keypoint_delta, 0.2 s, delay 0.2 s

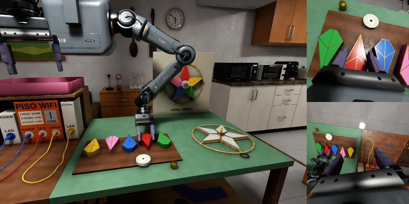R -316 18 407, 6 100 -2, -88 4 -48, 94. L -35 363 638, 12 76 -63, -98 0 -19, 58. Base. Camera 396, 0 27 96, 100 0 0

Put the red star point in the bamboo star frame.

R500500500 L500494500504500501495500499 B500500500
